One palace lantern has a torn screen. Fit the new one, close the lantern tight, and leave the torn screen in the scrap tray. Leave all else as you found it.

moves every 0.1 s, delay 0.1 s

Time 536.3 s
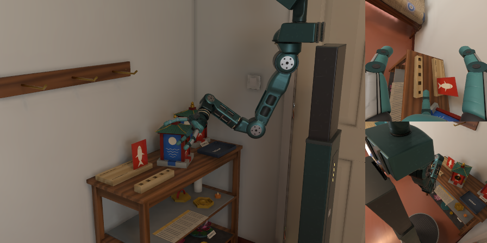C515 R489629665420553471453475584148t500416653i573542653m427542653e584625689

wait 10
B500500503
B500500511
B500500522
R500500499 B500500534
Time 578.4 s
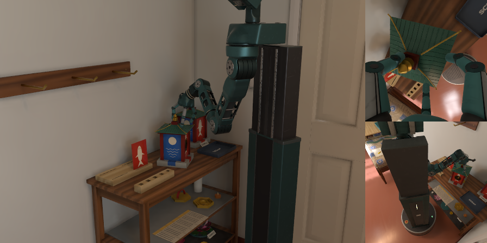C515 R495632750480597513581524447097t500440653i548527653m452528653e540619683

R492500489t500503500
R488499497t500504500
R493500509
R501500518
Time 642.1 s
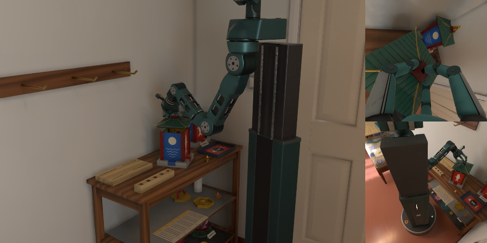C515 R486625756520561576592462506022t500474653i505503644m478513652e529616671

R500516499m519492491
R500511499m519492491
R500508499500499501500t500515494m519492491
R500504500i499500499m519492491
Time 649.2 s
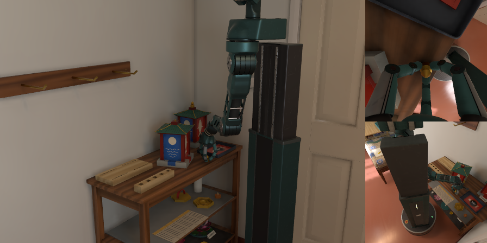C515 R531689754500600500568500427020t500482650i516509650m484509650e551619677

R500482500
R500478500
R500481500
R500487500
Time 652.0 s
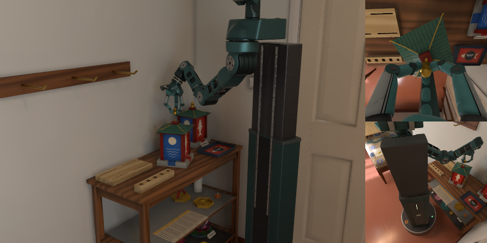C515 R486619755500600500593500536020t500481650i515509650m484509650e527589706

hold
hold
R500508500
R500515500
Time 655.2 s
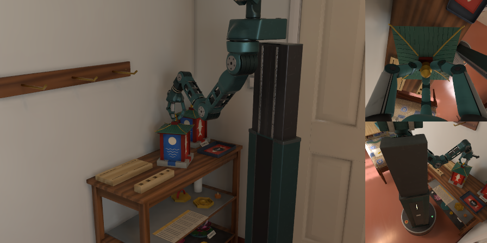C515 R486628755499600501571501429023t500480651i517510650m483510650e527604692

R503502498502494504500t500498500i502501500m498501500
R505501497503492505500t500494500i505503500m494503500
R507501497504491506500t500485501i512507502m488507502
R507502497505490506500t500478501i516510502m484509502
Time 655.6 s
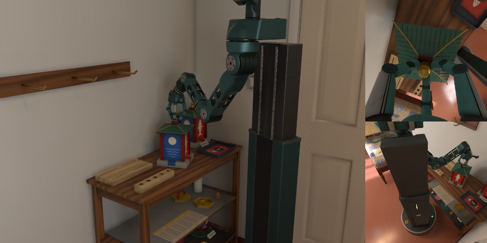C515 R487629754493600504577508437031t500474651i520511650m480512650e530606690

R508504496505489507500t500475501i519511502m482511502
R507505496504489507500t500481501i519511501m482511501
R507505497504491505500t500487500i516509500m484509500
R507505497503493504500t500494500
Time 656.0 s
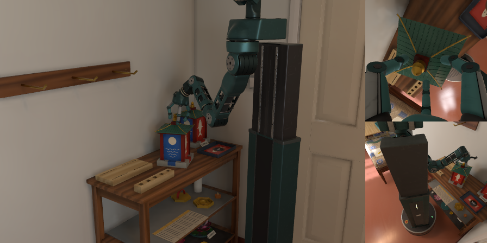C515 R490631753483598509585520451080t500448653i541523653m460523653e537611687

R505505497502495503500
R504503498501497502500
hold
hold
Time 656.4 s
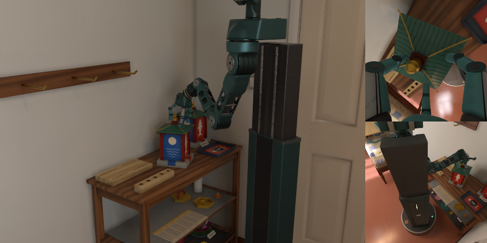C515 R492632752478597511587524457094t500444652i548528652m452528652e540613684

hold
R505500497500499500500
R511499495
R513499500
R513500506
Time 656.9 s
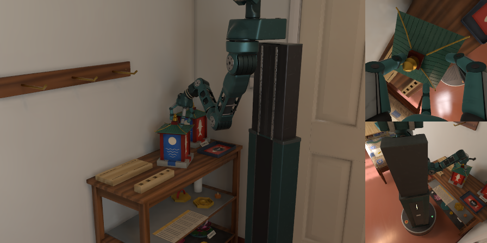C515 R494632751478597511587524458095t500444652i548528652m452528652e541614683

R515500506t500504500
R517500501t500506500
R516500495t500508500
R513501488t500510500
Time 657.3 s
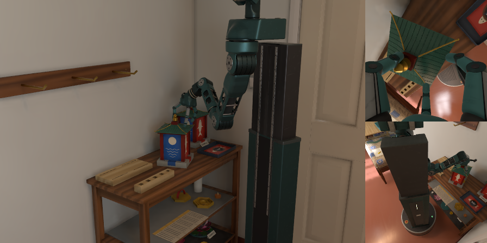C515 R499632753478597511587524458098t500438652i548528652m452528652e544614684

R507500483t500510500
R500500481t500507500
R492501483t500502500
R489501488t500498500
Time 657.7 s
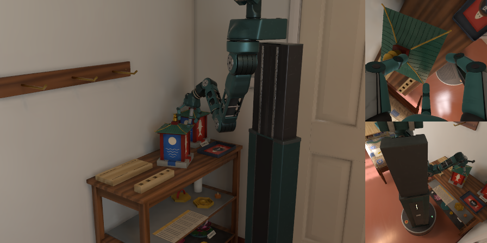C515 R503632748478597511587525457092t500448652i548528652m452528652e545616680

R487500495t500496500
R486500500t500495500
R487499505
R489499510t500493500
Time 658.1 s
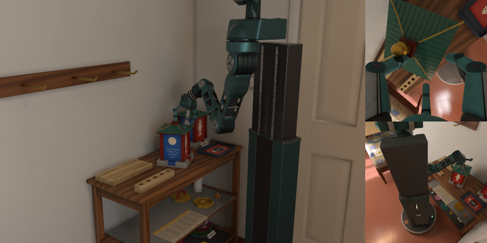C515 R497632744478597511587524458091t500449652i548528652m452528652e543617679

R493500515
R499500518t500494500
R507500517
R512499513
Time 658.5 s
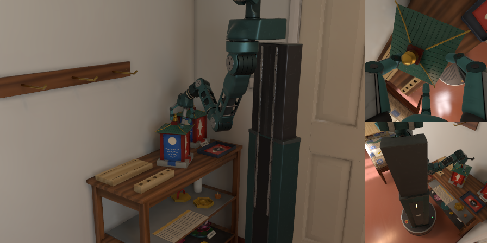C515 R494632749478597511588524458096t500441652i548528652m452528652e541615682

R515500506t500502500
R515500500t500504501
R513500493t500506501
R511500488t500507501
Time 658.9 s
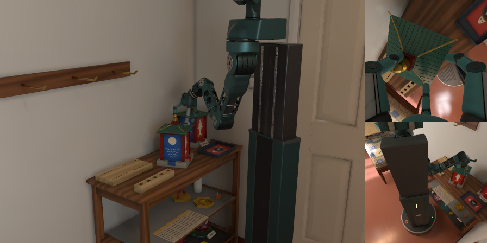C515 R500632753478597511587524457099t500438652i548528652m452528652e544614684

R506500483t500509500
R500500480t500508500
R492501480499498500500t500505500
R487500485
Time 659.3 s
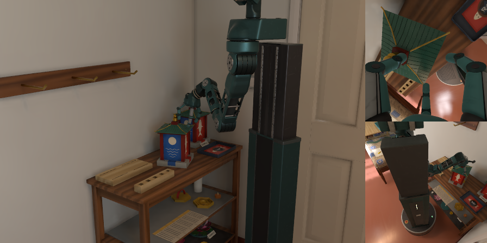C515 R503632748478597511587524456093t500447653i548528652m452528652e545616680

R486500493t500498500
R485500500t500496499
R487500506
R490500510t500495500
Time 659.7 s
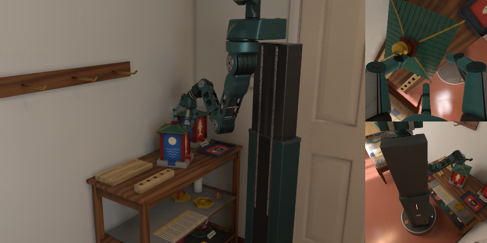C515 R497632744478597510587524457092t500448653i548528652m452528652e543617679

R495500514
R499499517t500494500
R506500517t500497500
R512500514
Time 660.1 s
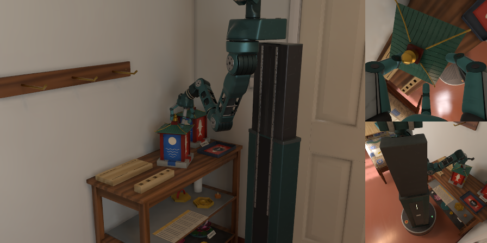C515 R494632748478597510588524458096t500442652i548528652m452528652e541615682

R516500507
R516499500t500504500
R514500493t500505500
R511500488t500507500
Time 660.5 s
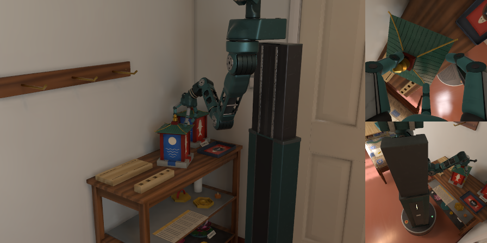C515 R500632753478597511587524457099t500438652i548528652m452528652e544614684

R506500483t500508500
R500500480t500508500
R493501480
R488500484t500500501
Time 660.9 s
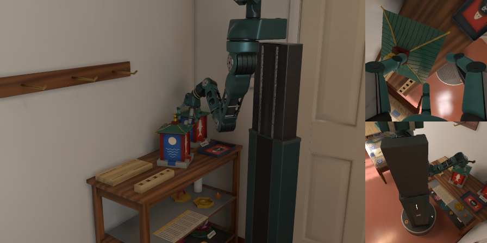C515 R503632748478597511586524456093t500447652i548528652m452528652e545616680

R490500486t500497500
R492500488
R488500494
R481500502t500499500
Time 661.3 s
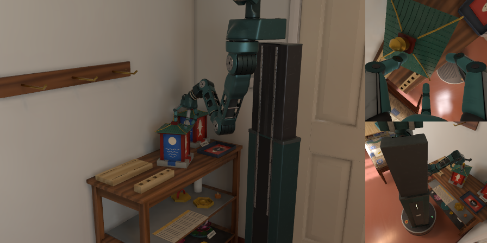C515 R498632742478597511587524457094t500445652i548528652m452528652e544618677

R480500511
R484500517
R493500522
R502500522
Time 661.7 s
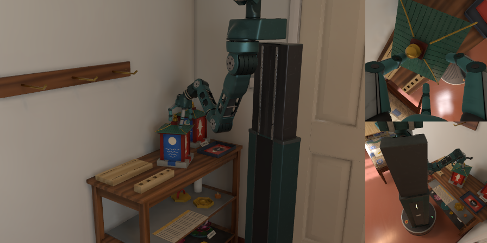C515 R491632745478597510587524458094t500444652i548528652m452528652e540615680

R505499514
hold
hold
R499500499
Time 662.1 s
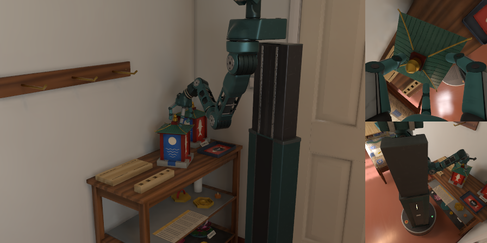C515 R492632752478597510587524457094t500444652i548528652m452528652e540613684

R500500500
R505500497
R511500495
R513500499
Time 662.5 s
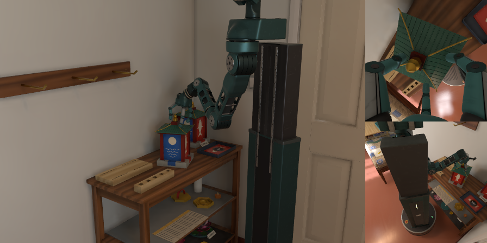C515 R493632751478597511587524458094t500444652i548528652m452528652e540614684

R512500505
R514500506t500504500
R517500502t500506500
R516500495t500509500
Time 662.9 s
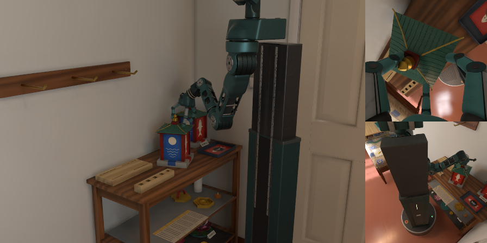C515 R497632752478597511587524458099t500438652i548528652m452528652e543614684

R514500488500500500500t500511500
R508500483t500513500
R501500480t500511500
R492501480t500506500
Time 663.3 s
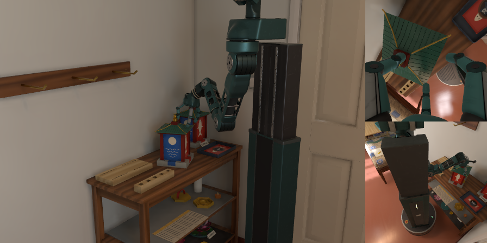C515 R503632750478597512586525456094t500445652i548528652m452528652e545616682

R488501487t500499500
R487501495t500495500
R487500501t500494500
R489499506
